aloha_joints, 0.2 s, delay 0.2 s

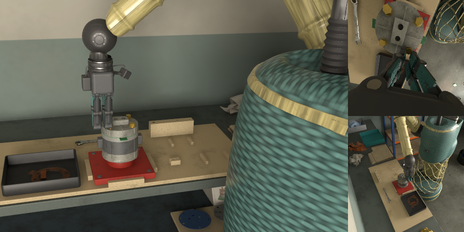R joints 144 5 39 109 147 49 171, 637 58 181, 0 1 -100, -89 45 1, 12. Torso joints 552. Base. Camera -247 658 642, 66 -65 -38, -69 -72 3
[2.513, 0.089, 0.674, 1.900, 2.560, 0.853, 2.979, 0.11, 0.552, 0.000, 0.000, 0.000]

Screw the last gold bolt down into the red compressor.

[2.480, 0.137, 0.731, 1.918, 2.467, 0.880, 2.765, 0.20, 0.552, 0.000, 0.000, 0.000]
